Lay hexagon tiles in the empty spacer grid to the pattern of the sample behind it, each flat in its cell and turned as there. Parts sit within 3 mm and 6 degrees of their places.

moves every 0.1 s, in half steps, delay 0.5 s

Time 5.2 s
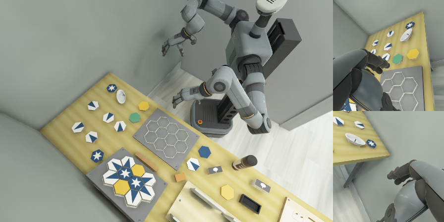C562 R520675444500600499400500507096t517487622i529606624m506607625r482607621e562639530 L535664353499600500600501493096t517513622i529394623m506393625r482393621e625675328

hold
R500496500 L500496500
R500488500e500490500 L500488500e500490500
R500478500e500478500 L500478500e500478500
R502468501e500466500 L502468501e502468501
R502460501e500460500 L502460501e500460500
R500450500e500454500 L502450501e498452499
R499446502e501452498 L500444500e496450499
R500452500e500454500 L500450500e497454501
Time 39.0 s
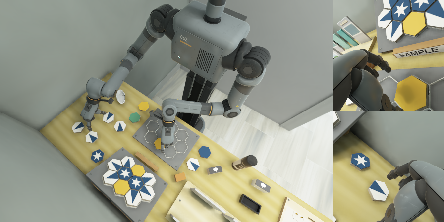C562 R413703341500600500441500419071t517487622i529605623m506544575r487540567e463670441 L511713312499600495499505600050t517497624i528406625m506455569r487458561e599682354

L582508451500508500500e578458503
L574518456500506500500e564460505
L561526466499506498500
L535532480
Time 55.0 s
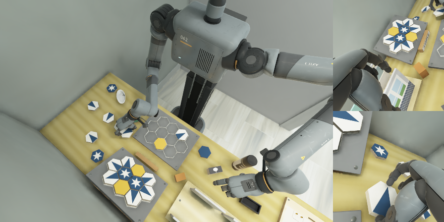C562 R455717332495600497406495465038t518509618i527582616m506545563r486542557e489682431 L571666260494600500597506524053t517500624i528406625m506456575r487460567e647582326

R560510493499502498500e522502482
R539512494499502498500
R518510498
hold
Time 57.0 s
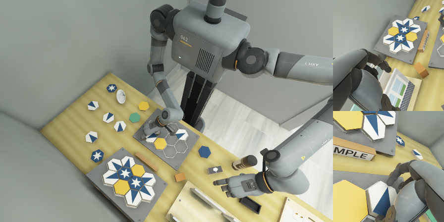C562 R488724328496600499404496473038t518509618i527582616m506545563r486542557e493682423 L571666260494600500597506524053t517500624i528406625m506456575r487460567e647582326

R494482501501500497500t500498504i500502505
R484476501501500494500t499495505i500506508m500499504r500499503
R460478499t499494504i500504506m500500506r500498506
R435484498501502497500i501505504m500501507r500498507
R415490499i500503501m500500506r500499506
R400492499500502500500t500498500i500503500m500500505r500500504e455490504
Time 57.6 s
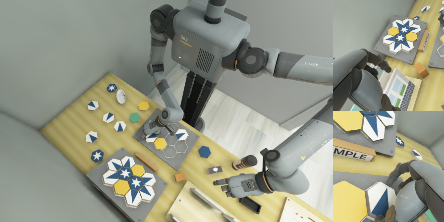C562 R488723328496600499404496473040t518508619i527584617m506545563r486542557e493682423 L571666260494600500597506524053t517500624i528406625m506456575r487460567e647582326

R394494500m500499504e451488505
R394496500500502500500e455488504
R394498500500502500500t500499500r500500501
R396498499m500500501
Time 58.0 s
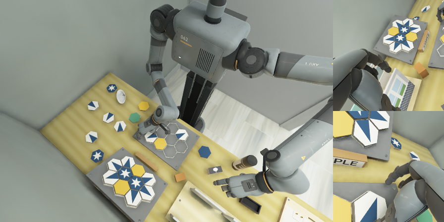C562 R480719328499600500404499474049t517502624i528590625m506545568r487540562e490682423 L571666260494600500597506524053t517500624i528406625m506456575r487460567e647582326

R396498499498502501500
R394498500498504501500
R394498500
R394500500501502502500e458476489
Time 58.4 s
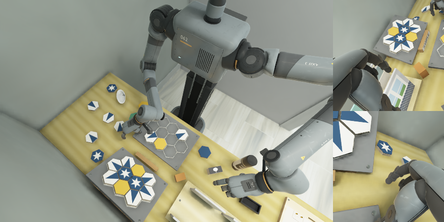C562 R458718328500600500403500475052t517500624i528593625m506544574r487540566e480679424 L571666260494600500597506524053t517500624i528406625m506456575r487460567e647582326

R394500500501502502500e457474484
R397502498498502501500e463474483
R407504499498502501500e469476481
R418506502498502501500e474480481
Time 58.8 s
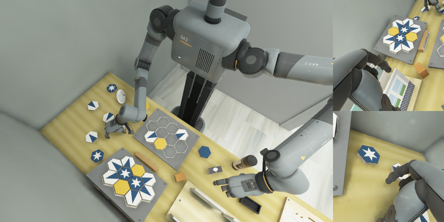C562 R436717328500600500403500476052t517500624i528593625m506544575r487540567e473676423 L571666260494600500597506524053t517500624i528406625m506456575r487460567e647582326

R443512500498502501500e483486485
R468516501
R486510500
hold
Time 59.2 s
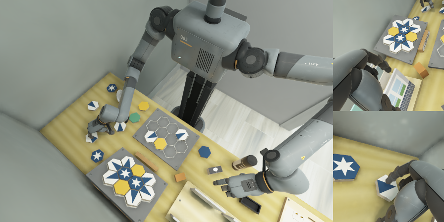C562 R413718327500600500403500478052t517500624i528593625m506544575r487540567e464671420 L571666260494600500597506524053t517500624i528406625m506456575r487460567e647582326

hold
hold
R498514501500502500500
R496526500500504500500
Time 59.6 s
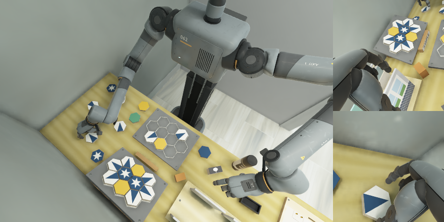C562 R400720327500600500402499479052t517500624i528593625m506544575r487540567e460668416 L571666260494600500597506524053t517500624i528406625m506456575r487460567e647582326

R494530499
R499528498
R500522500
R500514500
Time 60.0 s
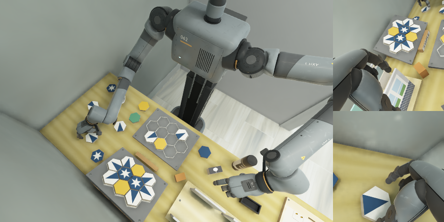C562 R400721327499600500402499479052t517500624i528593625m506544575r487540567e460667416 L571666260494600500597506524053t517500624i528406625m506456575r487460567e647582326

R500506500
hold
hold
Rt500503499i499495497
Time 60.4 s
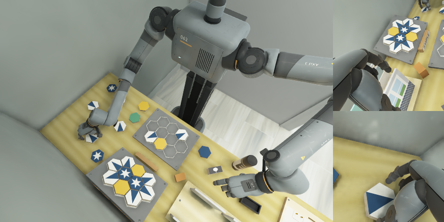C562 R399728327499600500402499480052t517500624i528593625m506544575r487540567e461668414 L571666260494600500597506524053t517500624i528406625m506456575r487460567e647582326

R500502500
Rt500504499i499493494
Rt501506494i500495493
R498502501t501506494i500495493
Rt500505494i500496493
Rt500502503i500497502
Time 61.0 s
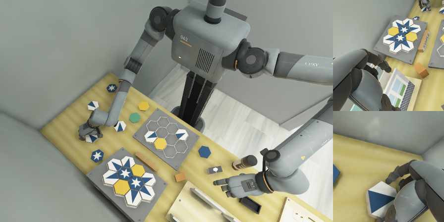C562 R399729327499600500402499480051t517500624i528592625m506544575r487540567e461668414 L571666260494600500597506524053t517500624i528406625m506456575r487460567e647582326

Rt500505505i500494503m500500498r500500498
Rt500509504i499492503m500500497r500500497
Rt501510501
Rt501510499i500491498m500500497r500500497
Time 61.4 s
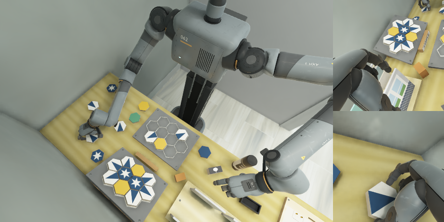C562 R399729327499600500402499480043t517505619i527584617m506544575r487540567e461668413 L571666260494600500597506524053t517500624i528406625m506456575r487460567e647582326

Rm500500497r500500497
R500502500m500500497
R500502500m500500497r500500497
hold
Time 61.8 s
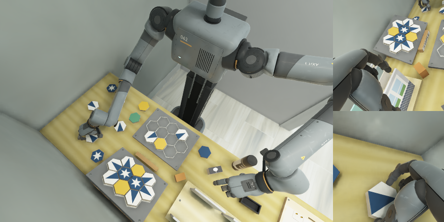C562 R399729327499600500402499480041t517506622i527583618m506544573r487540565e461668414 L571666260494600500597506524053t517500624i528406625m506456575r487460567e647582326

Rm500500497r500500497
hold
Rm500500497r500501498
hold
R500494500
R503480501m500501498r500501499
R517464504
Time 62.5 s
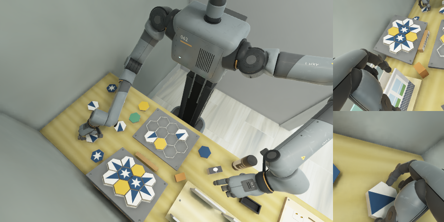C562 R399729327499600500402499480041t516506621i527583617m506544567r487540559e461668413 L571666260494600500597506524053t517500624i528406625m506456575r487460567e647582326

R541454509500498500500
R571458515
R594470519500498500500
R608484522502496499500e532526544
R613492521502496499500e534524543
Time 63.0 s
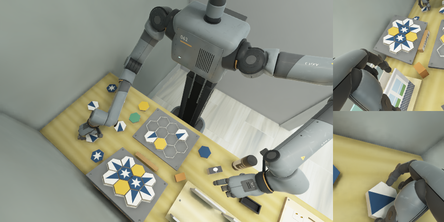C562 R399727327499600500402499481041t516506621i527583617m506544564r487542557e461668414 L571666260494600500597506524053t517500624i528406625m506456575r487460567e647582326

R613496521e537522536
R613498521502496499500
R613498521
R614500523500496500500
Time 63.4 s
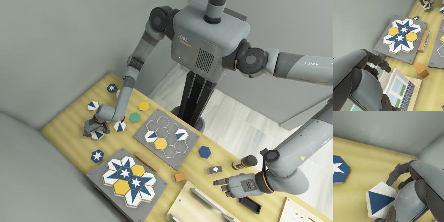C562 R412719330499600499402499479042t516506621i527583617m506545563r487542557e465672422 L571666260494600500597506524053t517500624i528406625m506456575r487460567e647582326

R614500523
R613500521501498497500
R613502521502496499500e539510518
R611504523502496499500e536508515
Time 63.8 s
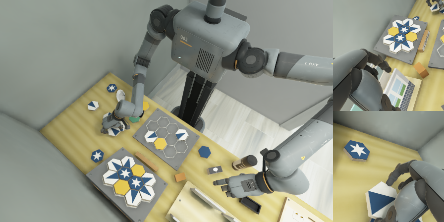C562 R436717335499600500403499477042t516506621i527583617m506545563r487542557e473677430 L571666260494600500597506524053t517500624i528406625m506456575r487460567e647582326

R604504522e536508513
R595504520499498498500
R576508516
R553512509502498499500
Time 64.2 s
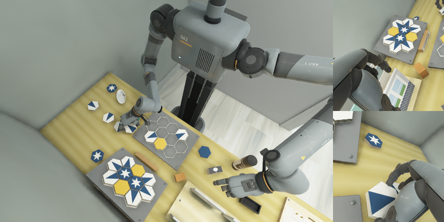C562 R460717340499600500403499475042t516506621i527583617m506545563r487542557e483681436 L571666260494600500597506524053t517500624i528406625m506456575r487460567e647582326

R529512505
hold
hold
R500500500
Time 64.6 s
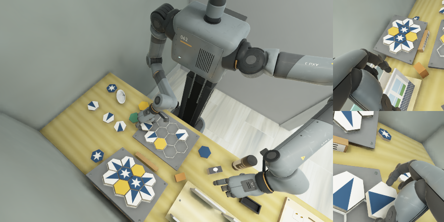C562 R483718344499600499404499473042t516506621i527583617m506545563r487542557e491682439 L571666260494600500597506524053t517500624i528406625m506456575r487460567e647582326

hold
R498502501501500497500
R493506500501502494500
R492512498503504493500
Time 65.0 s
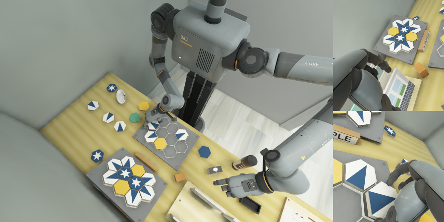C562 R490720346499600500404499472042t516506621i527583617m506545563r487542557e494683440 L571666260494600500597506524053t517500624i528406625m506456575r487460567e647582326

R493516497503504493500
R497516499
R500514500
R500510500
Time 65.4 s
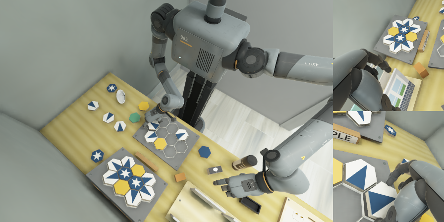C562 R490720346500600500404501472042t516506621i527583617m506545563r487542557e494683440 L571666260494600500597506524053t517500624i528406625m506456575r487460567e647582326

hold
hold
Rt502507500i499494499
R500498500t501502500i500498500
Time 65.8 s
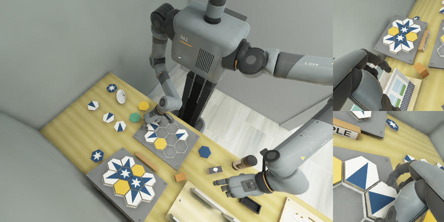C562 R489724345504600502403505474042t516506621i527583617m506545563r487542557e495683439 L571666260494600500597506524053t517500624i528406625m506456575r487460567e647582326

R501494502t500499501i500500501
R501490502t500500502i500501502
R498480504498500504500t500500503i500502504
R492472510496500509500t500499502i500503505m500500501
R475470525t500494501i501508506m500499505r500499505e480494524
R457472541499498503500t500496500m500500506r500498506
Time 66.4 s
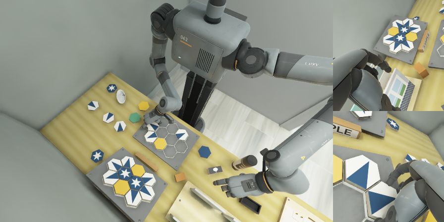C562 R489724345504600502403504474042t517505621i527583617m506545563r487542557e495683439 L571666260494600500597506524053t517500624i528406625m506456575r487460567e647582326

R439476557500496500500t500497500m500500506r500498507
R428478569500496500500t500499500i500501500m500500506r500499505
R424480574500494500500m500499505r500500504e463466584
R424482574m500499504e463458584
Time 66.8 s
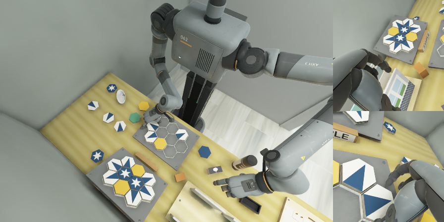C562 R488720346501600501403501474045t517504624i527586621m506545563r487542557e495683440 L571666260494600500597506524053t517500624i528406625m506456575r487460567e647582326

R424486571500496500500
R424486571500496500500r500500501
R424488571500494500500m500500501
R425488573e482432577
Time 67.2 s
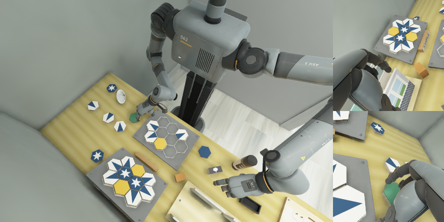C562 R476715357500600500404500472052t516500624i528593625m506545570r487540564e488679453 L571666260494600500597506524053t517500624i528406625m506456575r487460567e647582326

R424488574501496502500
R423490572501496502500
R422492572500494500500
R424494574
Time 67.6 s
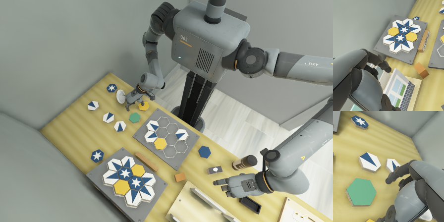C562 R460712373500600500405500469052t516500624i528593625m506544574r487540566e482669471 L571666260494600500597506524053t517500624i528406625m506456575r487460567e647582326

R424496574501496502500e506432543
R424500574501496502500e503436536
R423508572501496502500e504450526
R427518567500496500500e503464517
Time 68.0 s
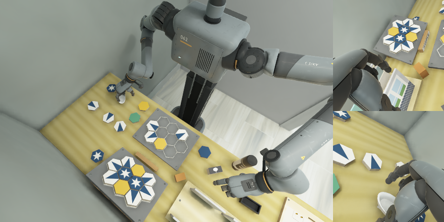C562 R443709389500600500406500465052t516500624i528593625m506544575r487540567e479654487 L571666260494600500597506524053t517500624i528406625m506456575r487460567e647582326

R441538553e501488506
R460554537501498502500e501510497
R481552519e505524492
R496540505e506526491
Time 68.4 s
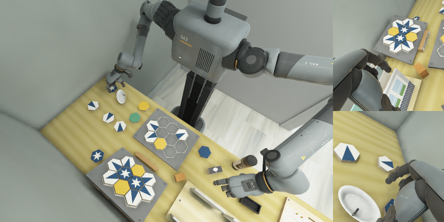C562 R427708405500600500408500461052t516500624i528593625m506544575r487540567e480639496 L571666260494600500597506524053t517500624i528406625m506456575r487460567e647582326

R502522499e504516495
hold
R500500500
hold
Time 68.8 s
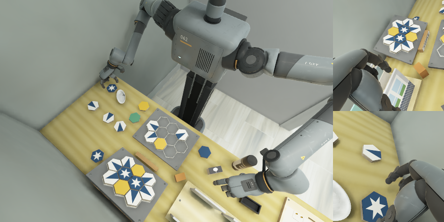C562 R414716416500600500409501459052t516500624i528593625m506544575r487540567e480635498 L571666260494600500597506524053t517500624i528406625m506456575r487460567e647582326

R498502501
R498510501498502501500
R497520502
R499526503500502500500
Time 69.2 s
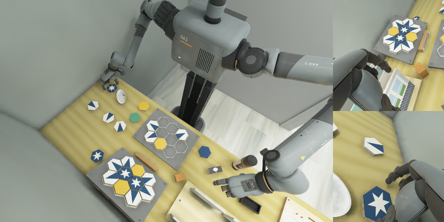C562 R414721417500600501409500459052t516500624i528593625m506544575r487540567e481639497 L571666260494600500597506524053t517500624i528406625m506456575r487460567e647582326

R499526503
R500520500
R500514500
R500506500
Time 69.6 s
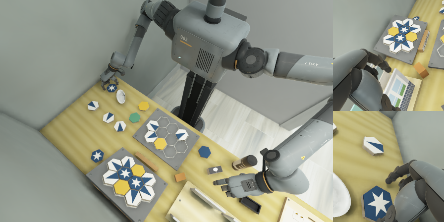C562 R413723417500600500408500460052t516500624i528593625m506544575r487540567e481640497 L571666260494600500597506524053t517500624i528406625m506456575r487460567e647582326

R500502500
hold
hold
Rt501504499i500495497
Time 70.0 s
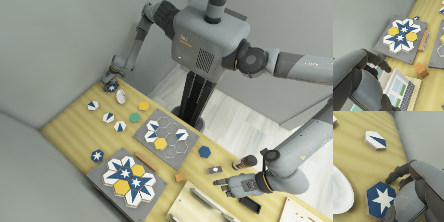C562 R413728418500600500408500460052t516500624i528593625m506544575r487540567e483643495 L571666260494600500597506524053t517500624i528406625m506456575r487460567e647582326

R500502500
Rt500504498i499494495
Rt501507494i500495493
Ri500495493
Rt500504494i500496493
Rt500502502i500497502
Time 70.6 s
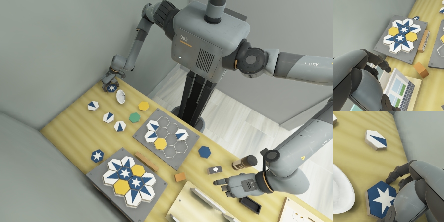C562 R413728418500600500408500460050t517500623i528590624m506544575r487540567e483644495 L571666260494600500597506524053t517500624i528406625m506456575r487460567e647582326

Rt500505504i500494504m500500498r500500498
Rt500509504i499492504m500500497r500500497
Ri499491500
R500500500t500510499i499491498m500500497r500500497
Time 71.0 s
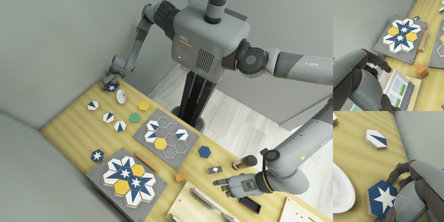C562 R413729418500600501408500460042t517506618i527585616m506544575r487540567e483644495 L571666260494600500597506524053t517500624i528406625m506456575r487460567e647582326

R500502500t501510499m500500497r500500497
Rm500500497
Rt502510499m500500497r500500497
hold
